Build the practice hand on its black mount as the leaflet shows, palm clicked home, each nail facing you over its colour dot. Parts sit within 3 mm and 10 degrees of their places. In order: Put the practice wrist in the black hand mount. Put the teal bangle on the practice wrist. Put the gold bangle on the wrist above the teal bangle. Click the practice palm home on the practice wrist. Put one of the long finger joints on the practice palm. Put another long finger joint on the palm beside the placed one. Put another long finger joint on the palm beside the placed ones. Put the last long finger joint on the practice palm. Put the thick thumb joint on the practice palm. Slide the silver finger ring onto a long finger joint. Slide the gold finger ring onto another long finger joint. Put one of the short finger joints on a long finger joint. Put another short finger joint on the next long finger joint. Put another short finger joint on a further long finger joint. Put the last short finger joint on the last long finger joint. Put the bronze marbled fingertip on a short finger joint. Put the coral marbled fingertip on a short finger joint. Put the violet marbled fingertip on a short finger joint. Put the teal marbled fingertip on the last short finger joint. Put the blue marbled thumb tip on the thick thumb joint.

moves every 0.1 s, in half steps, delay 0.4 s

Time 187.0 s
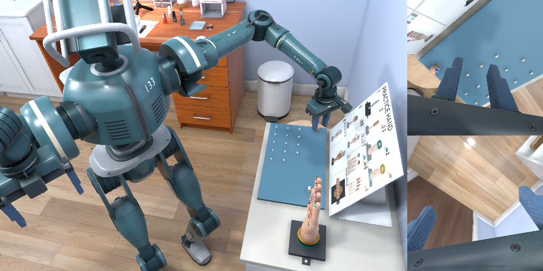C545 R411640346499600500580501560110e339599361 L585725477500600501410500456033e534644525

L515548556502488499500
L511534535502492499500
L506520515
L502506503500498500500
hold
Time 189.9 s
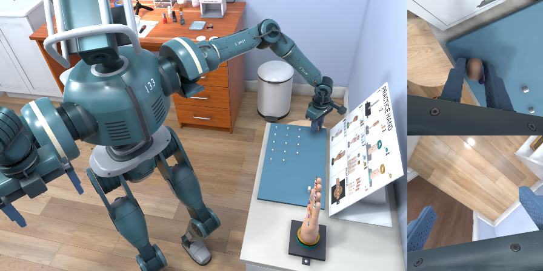C545 R411640346499600500580501560110e339599361 L592755505500600500422500438021e539649517

L492454470496510497500
L485448442491518496500
L480448424489522492500
L479448413487524493500
Re499500498 L476450408485526494500e485500518
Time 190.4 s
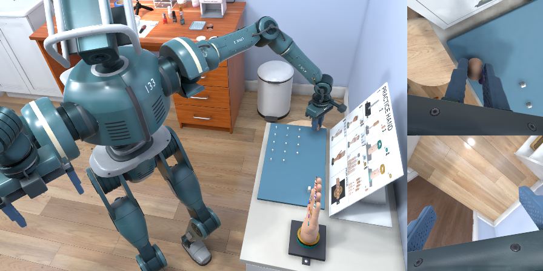C545 R411640346499600500580501560110e339599361 L592751505501600500421501439020e537648520

L475450406485526494500
L475452406486526496500
L475454406486526496500
L474456405486526496500
L474456405486526496500
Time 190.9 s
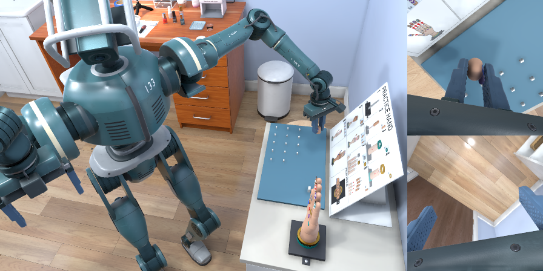C545 R411640346499600500580501560110e339599361 L587737484506599489410500457020e532645527

L473456403485526497500
L471458404484526500500
L471458404484526500500
L470458402486526499500
L470460402487526501500
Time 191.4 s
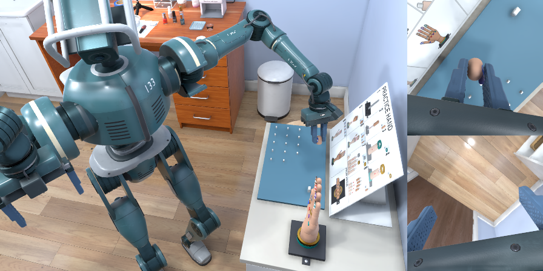C545 R411640346499600500580501560110e339599361 L580724457506597475402501481020e533645525

L470464402485524502500
L470466402485524502500
L471472408485524502500e531498446
L478484428488518502500e525496454
L486496451492512502500e515500466
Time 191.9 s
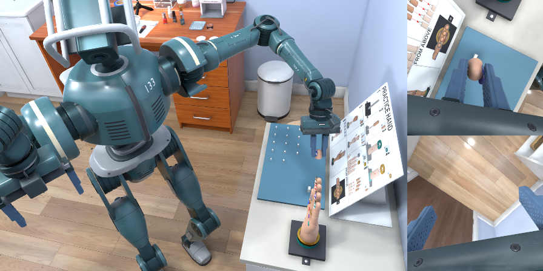C545 R411640346499600500580501560110e339599361 L572713430498592461400501506020e540646517

L493502476e509500483
L499502494
hold
hold
hold
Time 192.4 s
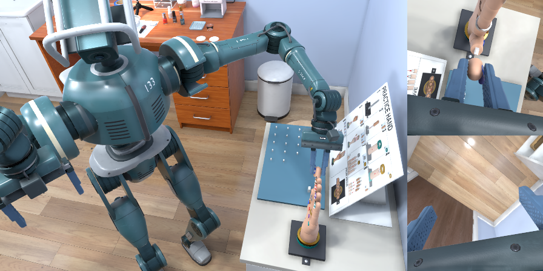C545 R411640346499600500580501560110e339599361 L566707409488587452403501525020e547646504

hold
hold
L501500502
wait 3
L497516490502500499500
L495530482503500498500
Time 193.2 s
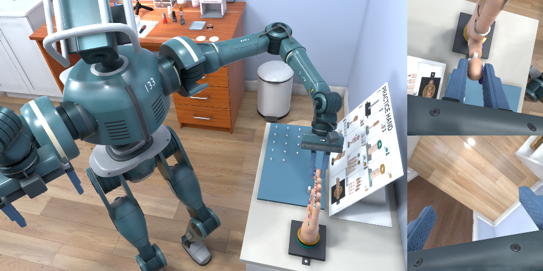C545 R411640346499600500580501560110e339599361 L566707408488587452403501525020e547646503

L495532482
L495524487
L497518490
L498514492
hold
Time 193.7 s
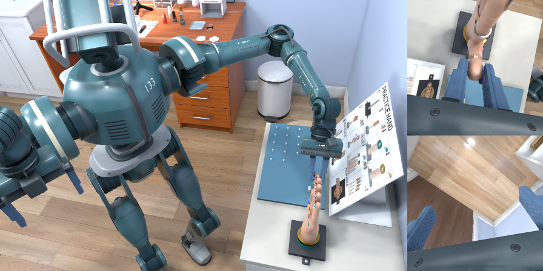C545 R411640346499600500580501560110e339599361 L565710406489588453403501525020e548647501

hold
hold
L500500500500500500510
L500500500500500500507
hold
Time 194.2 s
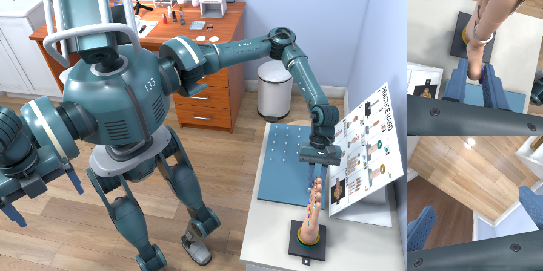C545 R411640346499600500580501560110e339599361 L565715403489588453403501525020e549648498

L501490506
L502476512
L500460521
L495444528
L486432536
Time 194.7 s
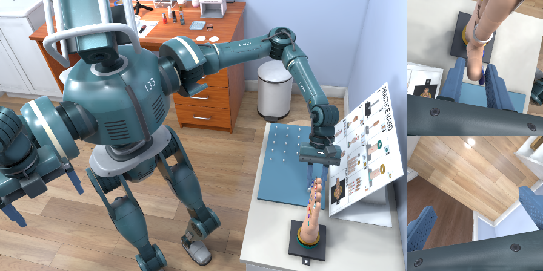C545 R411640346499600500580501560110e339599361 L565715404489588453403501525027e549648498

L478424538500500500515
L473426538
L472430536
L475444528
L477466515
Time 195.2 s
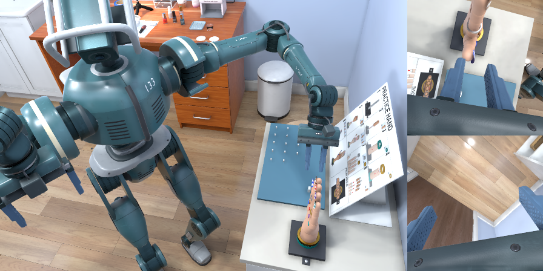C545 R411640346499600500580501560110e339599361 L563700411489588453403501525029e546646506

L485484506
hold
hold
hold
hold
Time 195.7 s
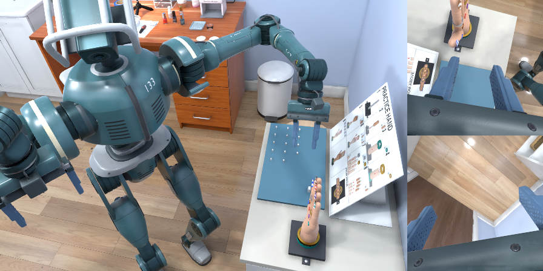C545 R411640346499600500580501560110e339599361 L556686418489588453403501525042e541644515

hold
L499500498
hold
hold
hold
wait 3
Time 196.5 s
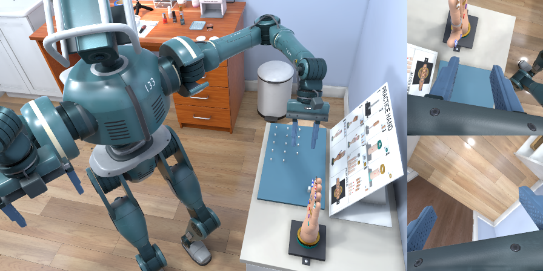C545 R411640346499600500580501560110e339599361 L555686418489588453403501525042e541644515

hold
hold
hold
hold
hold
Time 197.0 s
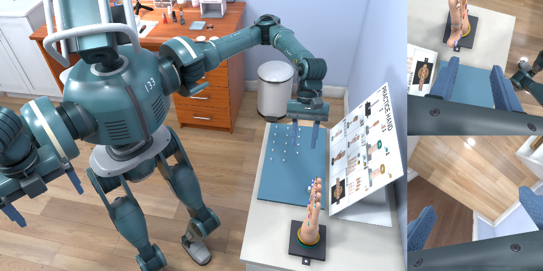C545 R411640346499600500580501560110e339599361 L555686418489588453403501525042e541644515

hold
hold
hold
hold
hold
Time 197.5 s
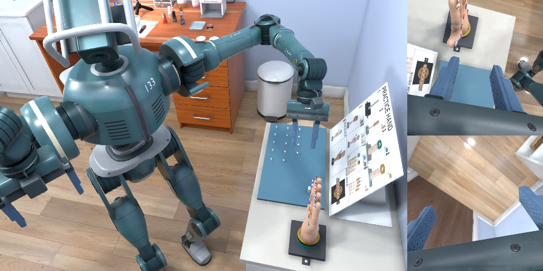C545 R411640346499600500580501560110e339599361 L555686418489588453403501525042e541644515

done
